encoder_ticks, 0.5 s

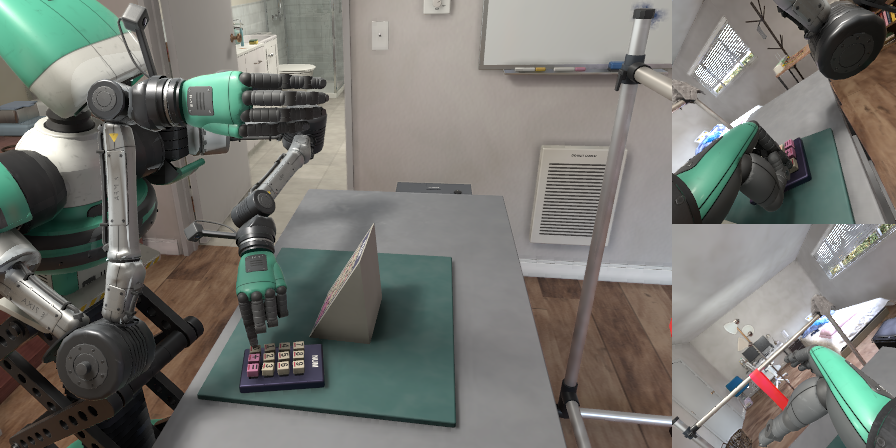R joints 63 2 -25 133 5 -90 99, 496 9 440, 55 83 -13, 84 -53 16, 96, tips 15 -12 123, 21 106 124, 4 106 125, -13 107 122, -28 104 102. L joints 96 49 -100 131 38 -37 51, 419 -37 53, 16 -26 -95, -54 79 -31, 0, tips 21 -44 80, 17 -48 124, 6 -43 74, -10 -40 66, -22 -39 59. Torso joints 177. Camera 837 -592 575, -39 81 -43, 91 42 -4
2770,2068,1762,3565,2104,1020,3173,96,15,-12,123,21,106,124,4,106,125,-13,107,122,-28,104,102,3144,2604,905,3543,2482,1631,2623,0,21,-44,80,17,-48,124,6,-43,74,-10,-40,66,-22,-39,59,177

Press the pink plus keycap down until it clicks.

2775,2066,1763,3563,2105,1018,3172,96,15,-12,123,21,106,124,4,106,125,-13,107,122,-28,104,102,3191,2549,909,3510,2539,1608,2628,0,21,-45,81,17,-48,125,6,-43,74,-10,-40,67,-22,-39,60,176
